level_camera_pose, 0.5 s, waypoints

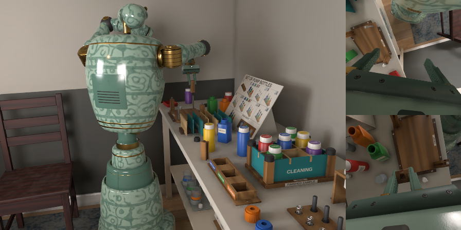R 117 335 1960, 8 90 -43, -98 0 -17, 25. L -157 207 1786, 0 100 0, -94 0 34, 110. Base. Camera 1325, -1 27 96, 100 4 0
R529584740508590457402500483025 L461552696500600500406500534110 B500500500

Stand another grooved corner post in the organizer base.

R530598739507590457402500483000
